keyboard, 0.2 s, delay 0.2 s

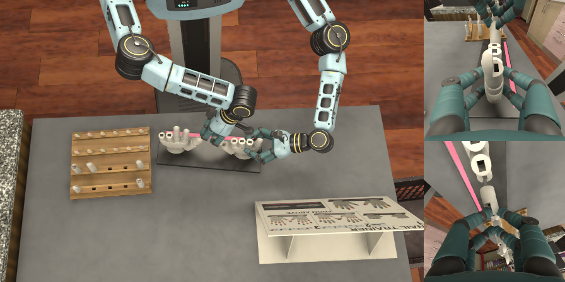R -12 1296 516, -42 90 -7, -24 -18 -95, 1, tips 19 -7 130, 19 11 131, -19 5 130, -19 -4 130. L 117 1360 502, -91 40 8, 8 0 100, 21, tips 19 18 129, 19 -19 130, -19 -19 130, -19 18 130. Base. Camera 1445, 0 93 36, 100 0 0

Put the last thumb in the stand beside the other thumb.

R> d2 f1 s1 j1 x1 L> x15
